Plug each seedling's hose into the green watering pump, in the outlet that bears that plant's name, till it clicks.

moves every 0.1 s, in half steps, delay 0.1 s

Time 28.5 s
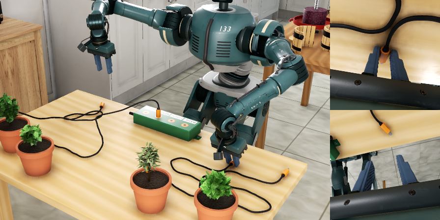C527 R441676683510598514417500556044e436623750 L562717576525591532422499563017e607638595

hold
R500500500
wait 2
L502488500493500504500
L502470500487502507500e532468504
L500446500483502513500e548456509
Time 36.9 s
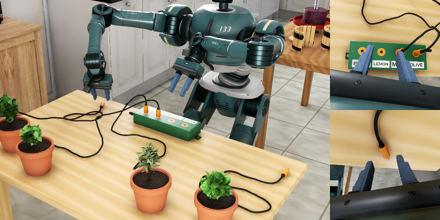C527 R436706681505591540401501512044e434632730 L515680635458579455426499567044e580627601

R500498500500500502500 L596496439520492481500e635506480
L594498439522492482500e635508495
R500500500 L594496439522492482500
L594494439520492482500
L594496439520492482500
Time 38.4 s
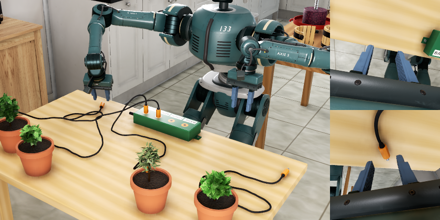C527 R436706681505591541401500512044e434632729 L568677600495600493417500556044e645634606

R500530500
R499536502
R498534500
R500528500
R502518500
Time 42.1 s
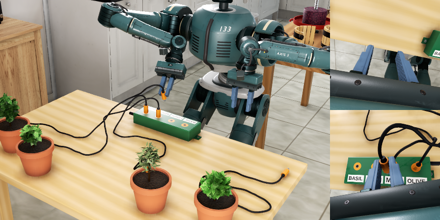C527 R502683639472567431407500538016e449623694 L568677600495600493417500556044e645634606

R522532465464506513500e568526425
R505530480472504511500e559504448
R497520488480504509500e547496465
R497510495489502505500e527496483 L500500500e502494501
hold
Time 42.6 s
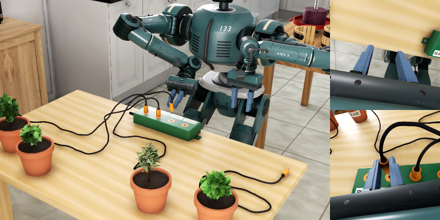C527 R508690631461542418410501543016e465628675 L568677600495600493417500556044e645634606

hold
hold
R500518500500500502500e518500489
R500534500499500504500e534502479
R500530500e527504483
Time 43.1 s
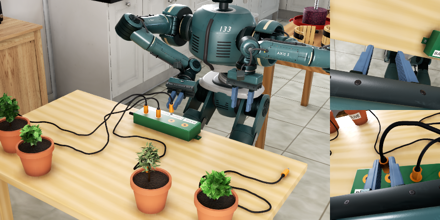C527 R508692630461540417410500543016e468627673 L568677600495600493417500556044e645633606

R500520500
R500518500
R500518500502500500500
R500512500
hold
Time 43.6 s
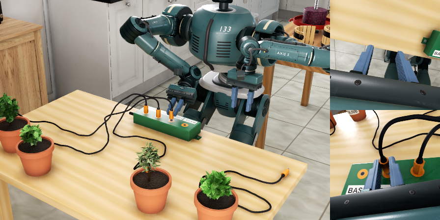C527 R508698630460539417410500543016e472629671 L568677600495600493417500556044e645633606

hold
hold
R498518499506500499500
R498528499
R498534499507500496500
R497538497509500496500
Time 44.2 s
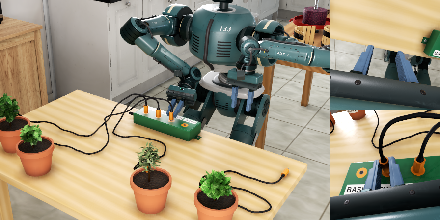C527 R508699630460539417410500543016e472630670 L568677601495600492417500556044e645633606

R497540497
hold
R498524499
R498514499508500498500
R498506499504500499500
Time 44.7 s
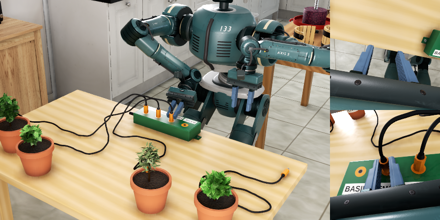C527 R508700630460539417410500543016e472632670 L568677601495600492417500556044e645633606

R498498500500500500500
hold
R498496500
hold
hold
R498496500500500500516
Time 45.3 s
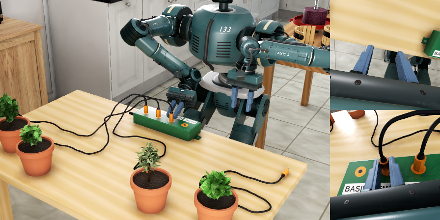C527 R508700630460540417410500543016e472631670 L568677600495600493417500556044e645633606

hold
hold
hold
hold
hold
R505494511507502496500 L510506489503498497500
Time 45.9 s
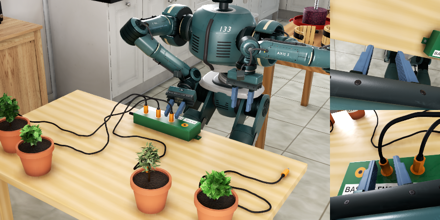C527 R508700630460539417410500543032e472631670 L568677600495600493417500556044e645633606

R510482524516502492500 L521514476509500494500
R513462526524504490500 L532520463513500493500
R505444521528506487500 L540526453514500490500
R484432525531506486500 L549534440516500490500
R459432533531504486512 L557538430516500490500
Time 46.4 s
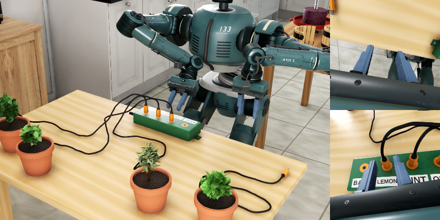C527 R510692635462556426411500546032e467623675 L574681593501600501417500556044e647636607

R437450543531504484500 L560538427514500490500
R420472551530506482500 L560538429514500490500
R413486555530506482500 L560540427514502488500
R413492557531504484500 L558542429514502488500e476504486
R413494557529506484500 L552544435514500488500e469504483
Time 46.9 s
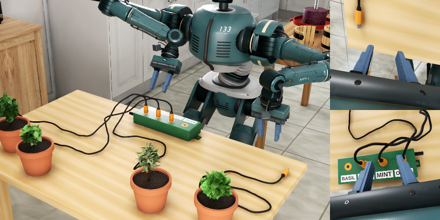C527 R492680648470580448413500549044e445613707 L590692573510598516417500556044e647639607

R411494558529506484500 L544544446514500490500
R411494558531506484500 L531544461516500490500
R413492555530506482500 L520540472514500488500
R421494553530506482500 L509534485510502491500
R430496549531504484500 L503524495509502494500
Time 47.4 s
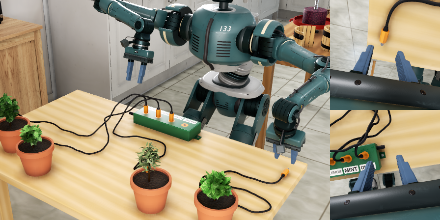C527 R469678664484595473416501554044e436620740 L601704560520593530417499556044e637642602

R445496537526504487500 L501512498
R461498524518502489500
R479498514509502496500 L500500500
hold
hold
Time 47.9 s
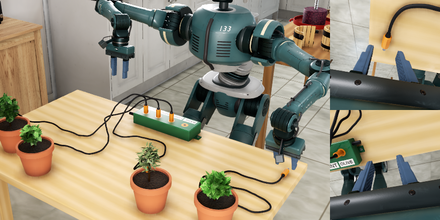C527 R456677673496600492417501556044e436624748 L602707559523591534417500556044e633644600

hold
L500516502500498500500
L501534504
R500500500 L501540504
L500538502
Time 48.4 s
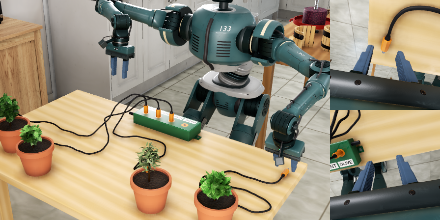C527 R456677673495600492417500556044e436624748 L602711560522591534417500556044e633645600

L500530500
L500520500
L500508500
L500504500500498500460
L500504500500498498460
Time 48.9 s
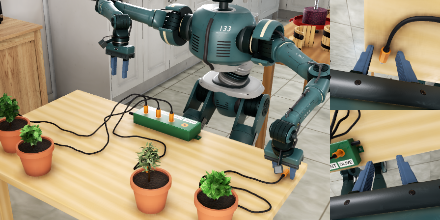C527 R456677673495600492417500556044e436624748 L602717560522591534417500556044e633647600

L500504500500500498461
hold
hold
hold
hold
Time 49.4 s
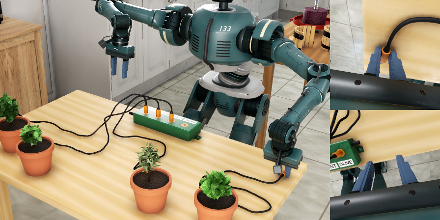C527 R456677673495600492417500556044e436624748 L601717560522591534417500555016e632648600

hold
L504488499493500504500
L502470501484500510500e543476514
L491448506477500516500
L479436516473500517500
L457434534471500518500
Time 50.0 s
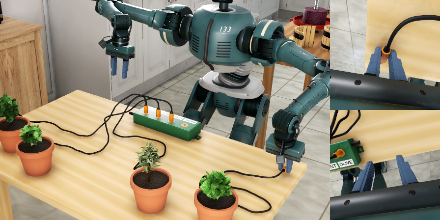C527 R456677673495600492417500556044e436624748 L601711561516596524417500555016e640644603

L436442549474500519500
L422458559474500519500
L416476567472500520500
L412484570472500520500
L412486570472500520500e500494500
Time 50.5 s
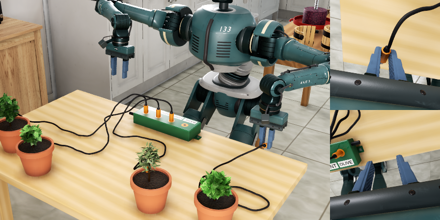C527 R456677673495600492417500556044e436624748 L584698574499600497417501555016e651641610

L412488568472502520500e485492489
L412488568474502519500
L412488568474500519500
L414486567472500520500
L414486567472500520500
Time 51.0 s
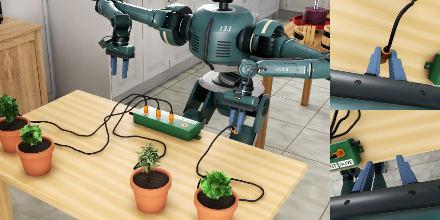C527 R456677673495600492417500556044e436624748 L560694593482594471417501555016e645640606

L414486567472500521500e403500459
L417486564472500521500e389502462
L421486561472500520500e374508468
L429490553472500520500e371512481
Re500504500 L436492547472500520500e379514494
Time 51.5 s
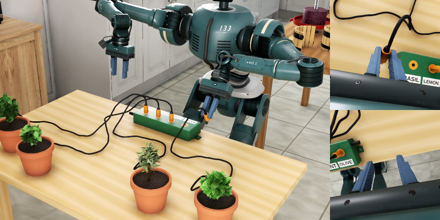C527 R456677673495600492417500556044e436624748 L537690611466578448417500555016e617641596

Re500500500 L447496542472502520500e389520503
L456498536472502520500e402524512
L464502528472500520500e415524515
L472508519472500519500e428524518
L485512512477502516500
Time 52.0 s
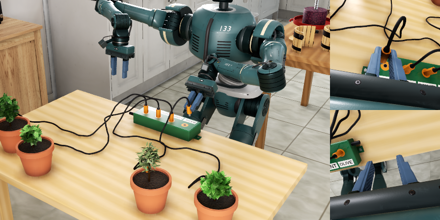C527 R456677673495600492417500556044e436624748 L524689622453555431417499556016e588646597

L493512506483502513500
hold
hold
hold
L501520496
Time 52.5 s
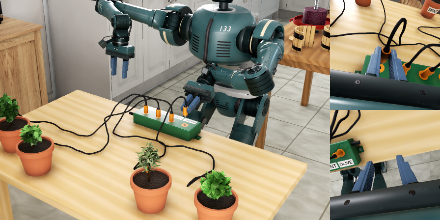C527 R456677673495600492417500556044e436624748 L521692624448541425417499556016e581650600

L499538494
L499536496e500514500
L500522498502500500500e495506505
L500516500
L500518500
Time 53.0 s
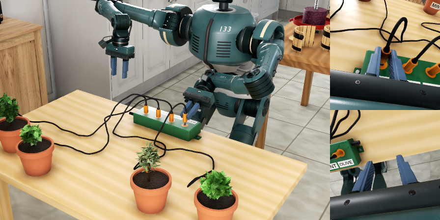C527 R456677673495600492417500556044e436624748 L521698623448541425417499556016e581653600

L500512500501500498500
hold
hold
L500516498
L500528498503500497500
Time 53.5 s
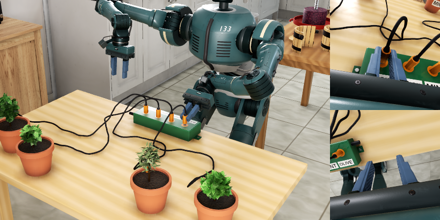C527 R456677673495600492417500556044e436624748 L521700623449542425417499556016e581654600

L500530498505500497500
L499536496507500494500
L499536496
hold
L499524496
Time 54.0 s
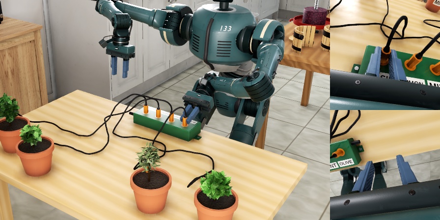C527 R456677673495600492417500556044e436624748 L521702623449541425417498556016e582656600

L500516498505502495500e501496498
R497500497502500500500 L500506498503502497500e500490498
L500500498501500498500
L500498500500500500500
hold
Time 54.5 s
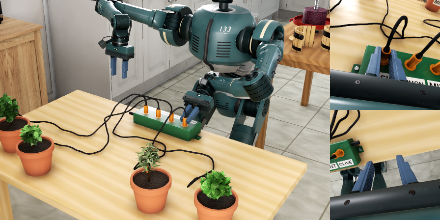C527 R456677673495600493417500556044e436624748 L521702623449542425417499556016e581655600

hold
L500498500500500500516
hold
hold
hold
hold
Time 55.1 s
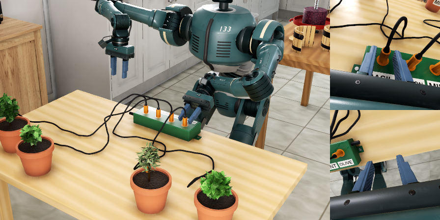C527 R456677673495600493417500556044e436624748 L521702623449542425417499556032e581655600

L506496507507502494500
L510490514515506488500
L511484518523508484500
L511478518526508481500
L510470514528508479500e534460487
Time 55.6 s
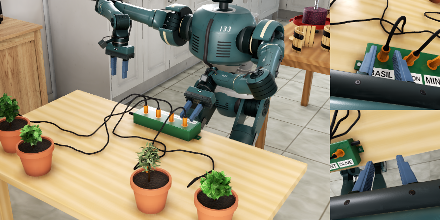C527 R456677673495600493417500556044e436624748 L523700626450553432419499559032e585653599

L509460510527508477512e536450487
L513452501527510477500e548446488
L522448490527510477500
L545452474527508475500
L565460463527508475500
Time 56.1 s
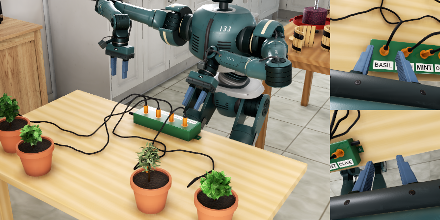C527 R456677673495600493417500556044e436624748 L527688627458577452425500566044e598640596

L576472456527510475500
L579482453527510475500
L576488456526510473500
L567490462524510473500
L552492470519508479500
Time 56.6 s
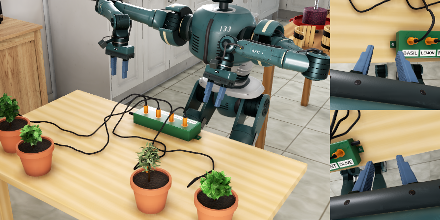C527 R456677673495600493417500556044e436624748 L546680615475594477431500572044e628635599

L536496479514506484500
L520498489508502490500
hold
hold
hold
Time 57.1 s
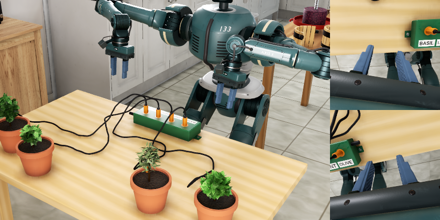C527 R456677673495600493417500556044e436624748 L554679610487598489434500575044e634635601

hold
hold
hold
hold
hold
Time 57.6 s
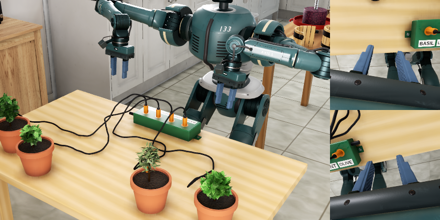C527 R456677673495600493417500556044e436624748 L554679610487598488434500575044e634635601

hold
hold
hold
hold
hold
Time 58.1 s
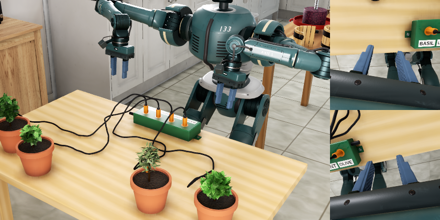C527 R456677673495600493417500556044e436624748 L554679610487598488434500575044e634635601

done
